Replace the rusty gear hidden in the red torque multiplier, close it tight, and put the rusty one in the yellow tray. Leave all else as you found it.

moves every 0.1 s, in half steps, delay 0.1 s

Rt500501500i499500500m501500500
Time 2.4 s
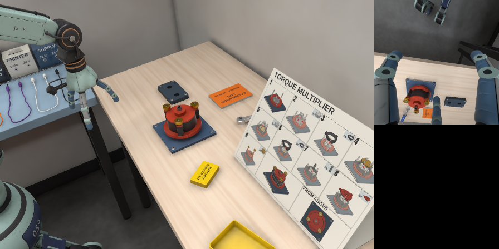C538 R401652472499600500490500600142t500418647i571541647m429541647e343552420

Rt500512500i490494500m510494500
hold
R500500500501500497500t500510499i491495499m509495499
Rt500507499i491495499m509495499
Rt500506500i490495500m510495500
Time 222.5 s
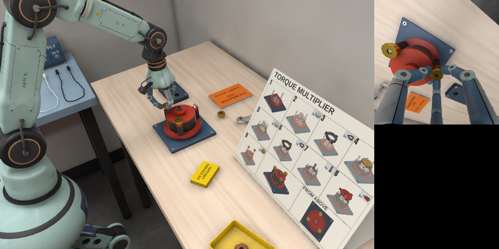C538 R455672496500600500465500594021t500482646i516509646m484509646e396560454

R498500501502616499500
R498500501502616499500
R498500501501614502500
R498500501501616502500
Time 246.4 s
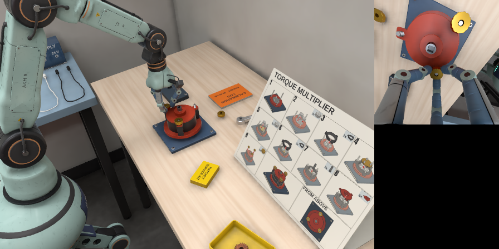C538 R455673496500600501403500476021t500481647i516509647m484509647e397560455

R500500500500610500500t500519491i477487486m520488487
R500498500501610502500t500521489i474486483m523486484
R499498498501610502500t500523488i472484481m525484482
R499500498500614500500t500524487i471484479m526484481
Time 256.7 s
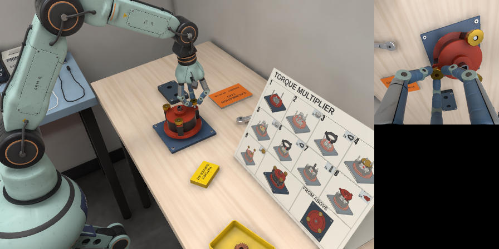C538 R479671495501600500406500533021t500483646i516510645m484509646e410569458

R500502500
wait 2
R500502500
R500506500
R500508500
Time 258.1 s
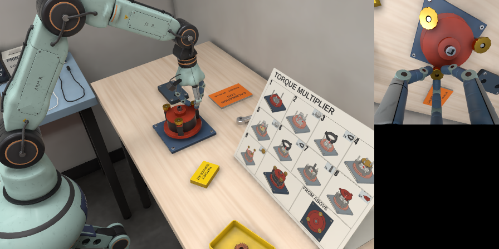C538 R479672495501600500477500597020t500482646i517509645m484509645e411569458

R497504499501618502500
R497504499500616500500
R497504499500618500500
R497504499503618501500
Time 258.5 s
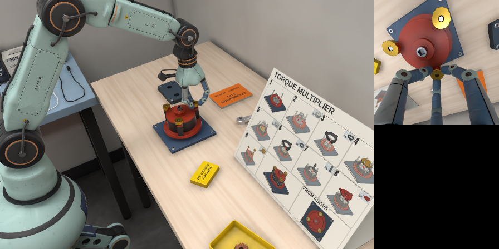C538 R479672495500600500559500581020t500483646i517509645m484509646e411569458

R497504499503618501500
R498504501501616502500
R498504501501618502500
R498504501500618500500i473485482
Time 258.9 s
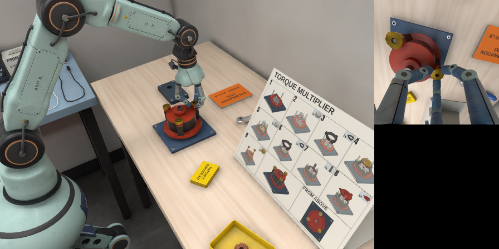C538 R479672495500600500600500506020t500483646i517509645m484509645e411569458

R498504501500618500500
R498504501500616500500
R498504501502616499500
R498504501502616499500
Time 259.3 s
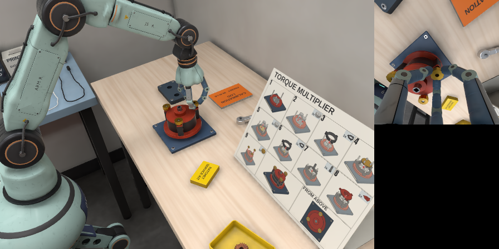C538 R479672495500600500568500427020t500483646i517509645m484509645e411569459

R498504501501618502500
R500504500501618502500
R500504500500618500500
R498504501500616500500
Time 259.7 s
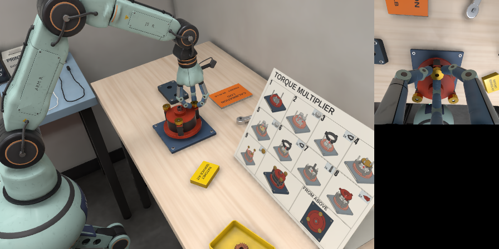C538 R479673495500600500488500401020t500483646i517509645m485509645e411569459

R500504500500610500500t500517492i479489488m520487488
R500504500500568500500t500506498i492496497m507495497
R498502501500516500500t500499500i501500500m499500500
R500500500500456500500t500497500i502501500m497501500
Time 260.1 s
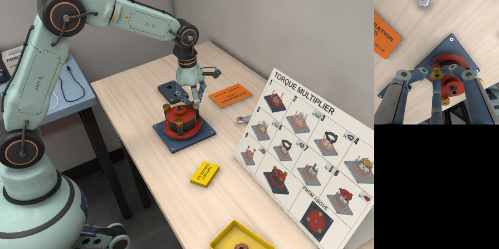C538 R479672495500600500426500433021t500482646i517509646m484509646e411569459

R501498497500408500500t500496500i503502500m497502500
R503496498500384500500m498502500
R502496499500380500500
R500498500497380499500t500499500m499501500
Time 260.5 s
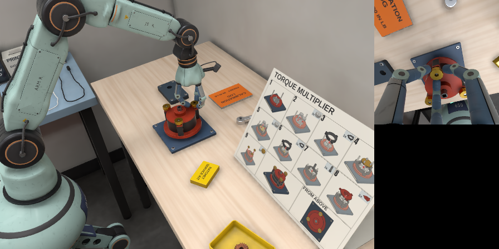C538 R479672495500600501473501404029t500478646i520511646m481511646e411569458

R500500500499382498500
R500500500500384500500t500498500m498501500
R500500500498380501500i501501500
R500500500498382501500
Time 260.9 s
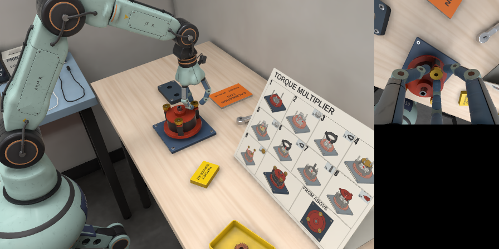C538 R479672495500600500559500419031t500476646i521512646m480512646e411569458

R500500500500380500500t500499500
R500500500500380500500
R500500500500382500500
R500500500499382498500
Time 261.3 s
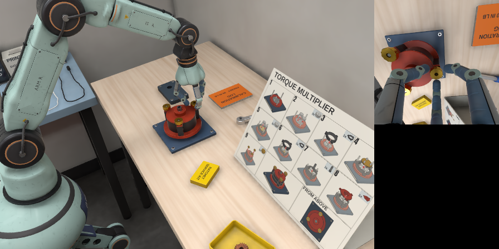C538 R479672495500600500600500496034t500475646i522512646m479513646e411569458

R500500500499382498500
R500500500498380501500
R500500500498382501500
R500500500497382499500
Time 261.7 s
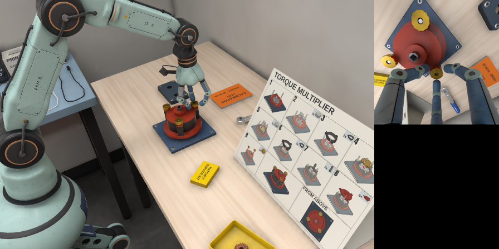C538 R479672495500600501566500575034t500475646i522512646m479513646e411569458

R500500500499382498500
R500500500500382500500
R500500500498380501500
R500500500497380499500
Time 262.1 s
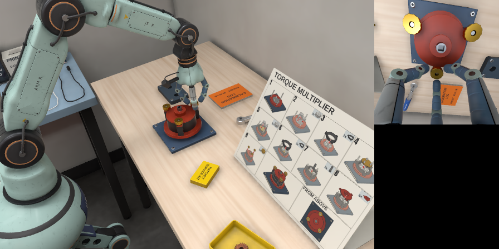C538 R479672495500600501482499598034t500475646i522512646m479513646e411569458

R500502500499380498500
R500502500500382500500
R500502500498384501500
R500502500498382501500
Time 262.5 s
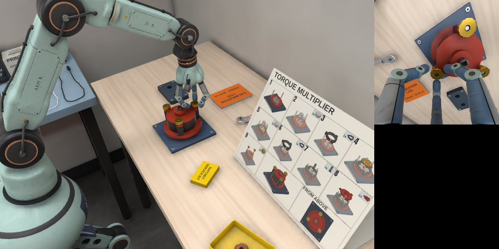C538 R479672495500600500412500547034t500475646i522512646m479513646e411569458

R499502498500390500500t500505500i497498500m503498500
R499502498500432500500
R500500500500476500500i497498500
Rt500505500i496498500m503498500
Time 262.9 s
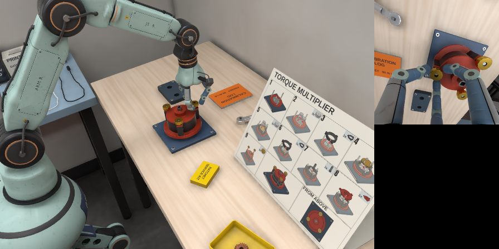C538 R479672494500600500403500476029t500478646i520511646m480511646e411569458

hold
Rt500499500i496498500m501500500
Rt500504498i495497498m504497498
R500502500500508500500t500514494i485491492m515491492
R500502500502550499500t500522489i476487485m524486485
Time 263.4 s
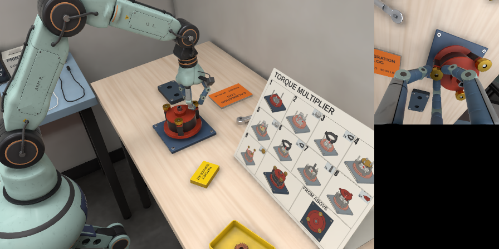C538 R479672495500600500403500474024t500480647i517510647m482511646e411569458

R500500500502596499500t500517492i481489489m519488489
R497500499500614500500t500517491i479489487m519487488
R498500501500618500500t500519490i477487485m522485486
R500500500501620502500t500521488i475486483m525484484
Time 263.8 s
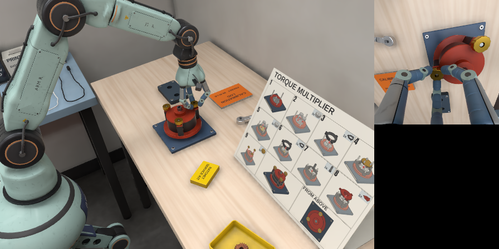C538 R479673495500600500405500532021t500482646i516509646m484510645e411569458

R500500500501620502500t500522488i474485482m526484483
R500500500500618500500
R500498500500620500500t500522488
R500498500502620499500
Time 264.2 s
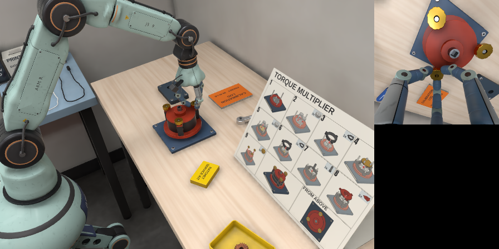C538 R479673495500600500466500594021t500482646i516509646m484510645e411569458

R500500500502618499500
R500500500503618501500
R500500500501618502500i473486482m524482483
R502500499500618500500
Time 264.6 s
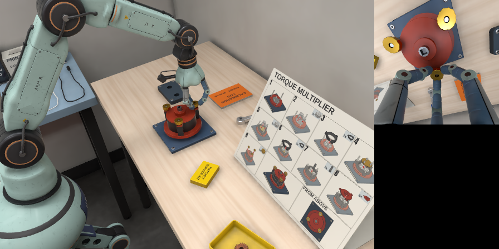C538 R479673495500600500552500585021t500482646i516508646m484511645e411569458

R502500499502618499500
R502498499502618499500
R502500499500620500500
R502500499500618500500
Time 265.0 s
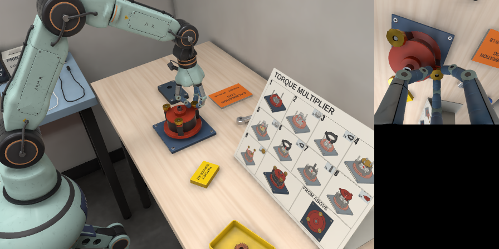C538 R479673495500600500599500512021t500482646i516509646m484510645e411569458

R501500497502620499500
R501500497502620499500
R501500497502618499500
R501500497502620499500
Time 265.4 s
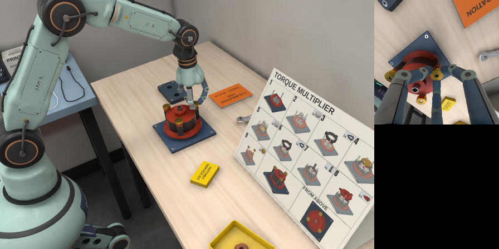C538 R479673495500600500572500430021t500482646i516509646m484510645e411569459

R501500497500616500500
R499500498501616502500
R499500498500620500500
R499500498500620500500
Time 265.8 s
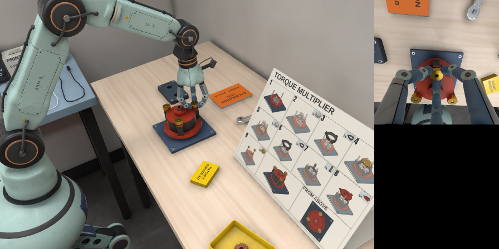C538 R479673495500600500491500400021t500482646i516509646m484509645e411569458

R499500498500610500500t500517491i479489487m519487488
R499500498500568500500t500506498i492496497m507495497
R499498498500516500500t500499500i501500500m499500500
R500498500500454500500t500497500i503502500m498501500
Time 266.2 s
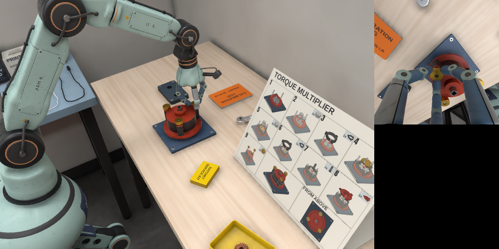C538 R479673495500600500426500433021t500481646i516509646m483510646e411569459

R500498500500406500500t500496500i504502500m496502500
R500496500500386500500
R500496500499382498500t500498500i502501500
R501498502499382498500t500498500m500501500
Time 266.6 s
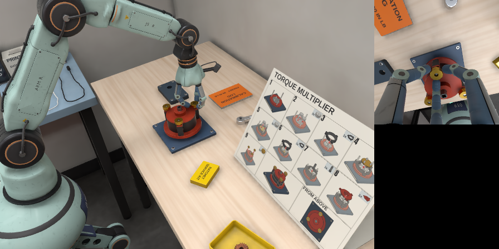C538 R479672495500600500474500403030t500477647i520511646m479511646e411569458

R501500502498380501500i501501500m500501500
R500502500498384501500
R500502500500382500500m499501501
R500500500500382500500
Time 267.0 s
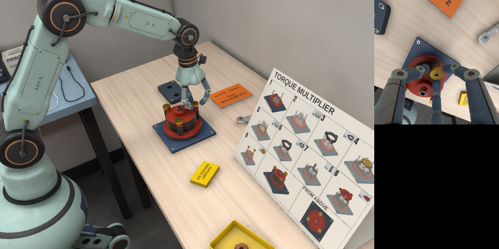C538 R479672495500600500559500419033t500475647i521512646m479512646e411569458

R502498499500382500500i501501501
R502500499500380500500
R500500500499382498500i501501500
R500500500497384499500
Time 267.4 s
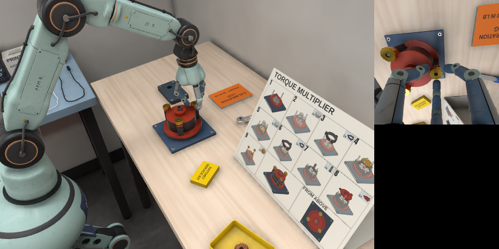C538 R480672495500600501600500497034t500475647i522513647m478513647e411569458

R500500500498382501500
R500500500498382501500
R500500500500382500500
R498500501500380500500
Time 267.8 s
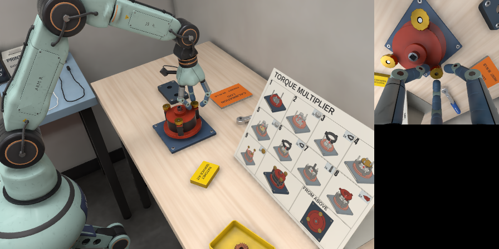C538 R480672495500600500566500575035t500475647i522513646m478513647e411569458

R500500500499382498500
R500500500499382498500
R500500500498382501500
R500500500498382501500
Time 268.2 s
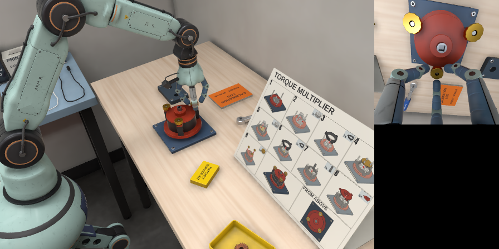C538 R479672495500600501482499598035t500475647i522513646m478513647e411569458

R500500500499382498500
R500502500499382498500
R499502498500382500500
R499504498498382501500
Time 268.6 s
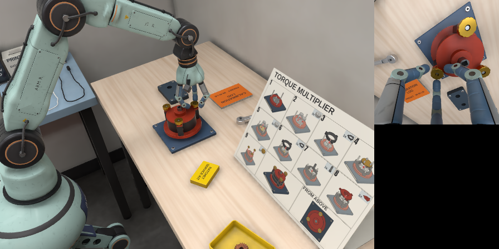C538 R479672495500600500412500548035t500475647i522513646m478513647e411569458

R500502500499388498500t500505500i496498500m505497500
R498502501499432498500
R498500501500476500500t500506500m505497500
R500500500t500506499i496497500m505497499
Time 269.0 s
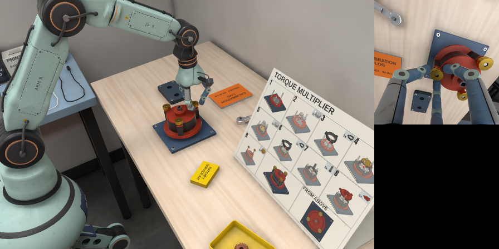C538 R479673495500600500403500476028t500479647i520512646m481511647e411569458

R500500500500500500500t500500499m505497499
Ri496497500m501499499
Rt500507497i494497497m507495496
R502500499500508500500t500517493i484491491m518490490
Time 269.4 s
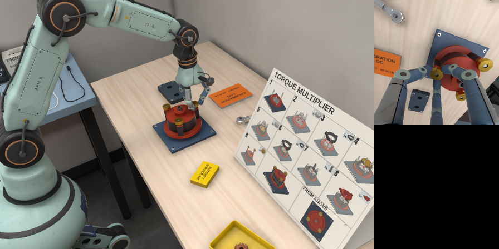C538 R479673495500600500403500474025t500479647i518510647m483510647e411569458

R502500499500550500500t500520492i480489488m522488487
R500500500500594500500t500518492i481489488m522487487
R499500498502616499500t500518491i479488487m522485486
R499500498503620501500t500520490i476487485m524483484
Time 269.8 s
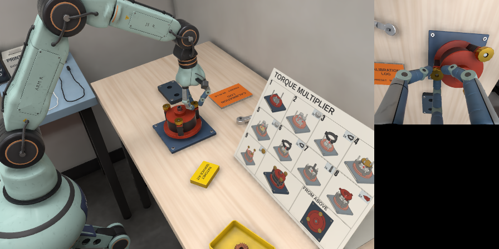C538 R479673495500600500400500510021t500482646i516509646m484511647e411569459

R500498500501618502500t500522488i474486482m527482481
R500498500501618502500t500523487i473485481m528482480
R500500500500618500500
R500498500500618500500
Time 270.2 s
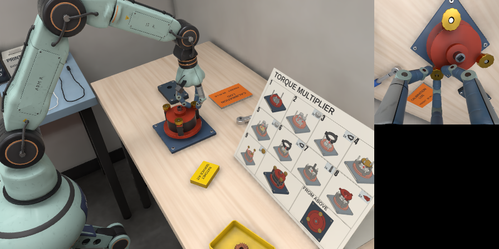C538 R479673495500600500446500584021t500482646i516509646m484510646e411569458

R500498500502618499500
R500500500502618499500
R500498500503616501500
R500498500501618502500
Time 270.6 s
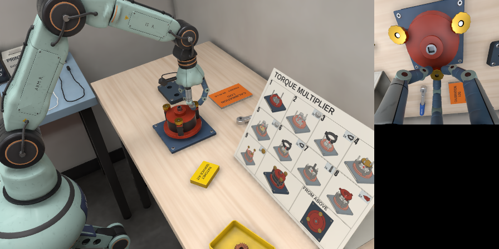C538 R479673495501600500532500595020t500483646i516509646m484510646e411569458

R500500500501620502500
R500500500502618499500
R500498500502620499500
R502498499500616500500
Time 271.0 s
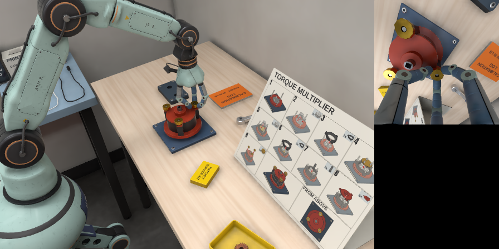C538 R479673495500600500594500533020t500482646i516509646m485510646e411569458

R502500499500618500500
R502500499502620499500
R502498499502620499500
R502498499502618499500m527481480
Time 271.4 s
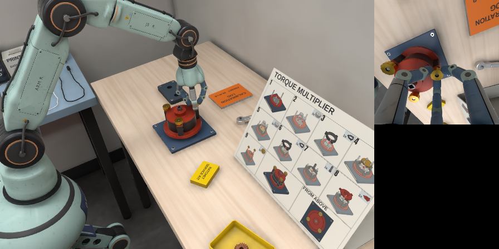C538 R479673495500600500585500447020t500482646i516509646m485510646e411569459

R502500499500620500500
R501500497500620500500
R501498497502620499500
R499498498502616499500
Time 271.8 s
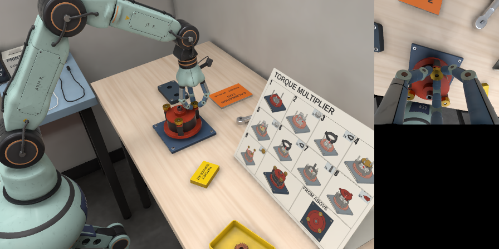C538 R479673495500600500512500401020t500482646i516509646m484509646e411570459

R499500498500618500500
R499500498500610500500t500518491i478489486m521485486
R499498498500570500500t500506497i492496496m508495496
R499498498500516500500t500499500i501500500m499500500
